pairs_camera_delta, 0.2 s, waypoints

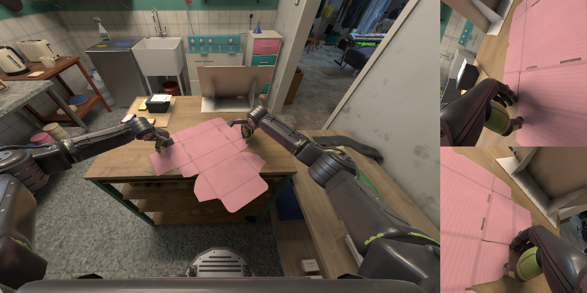R 135 -42 770, 10 73 68, -12 -67 73, 31, tips 15 24 124, 21 70 125, 4 70 125, -12 71 122, -27 73 109. L -286 7 723, -28 67 69, -28 63 -72, 31, tips 15 -24 124, 21 -70 126, 4 -70 125, -12 -71 122, -28 -72 109. Base. Head 0 48. Camera 564, 0 -67 -75

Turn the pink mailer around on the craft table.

R: position x=-14 y=-7 z=+8 rotation rx=+0.0 ry=+0.1 rz=-0.1 grip=+2 thumb thumb_x=+0 thumb_y=+0 thumb_z=+0 index index_x=+0 index_y=+3 index_z=+0 middle middle_x=+0 middle_y=+0 middle_z=+0 ring ring_x=+0 ring_y=+0 ring_z=+0 little little_x=+0 little_y=-1 little_z=+0 | L: position x=+3 y=+47 z=-39 rotation rx=-1.0 ry=+3.6 rz=+5.5 grip=+1 thumb thumb_x=+0 thumb_y=+0 thumb_z=+0 index index_x=+0 index_y=+1 index_z=+0 middle middle_x=+0 middle_y=+0 middle_z=+0 ring ring_x=+0 ring_y=+0 ring_z=+0 little little_x=+0 little_y=+0 little_z=+0 | base forward=+0 left=+0 turn_left=+0.0
